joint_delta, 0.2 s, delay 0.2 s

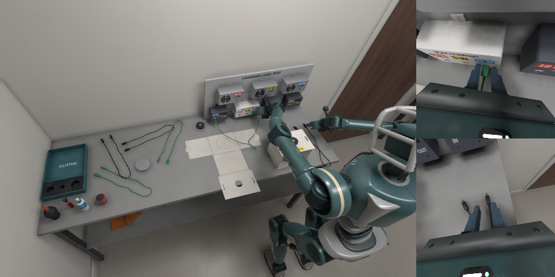R joints 70 40 -88 102 -145 66 71, 573 -153 62, 64 2 -77, 4 -100 1, 24. L joints 86 5 -118 41 -116 50 53, 738 150 67, 64 23 -73, 2 -96 -28, 23. Torso joints 377. Base. Camera -196 747 1139, 59 -18 -79, -25 -97 3

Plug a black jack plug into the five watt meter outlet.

L522529490578476517550500 B500500500
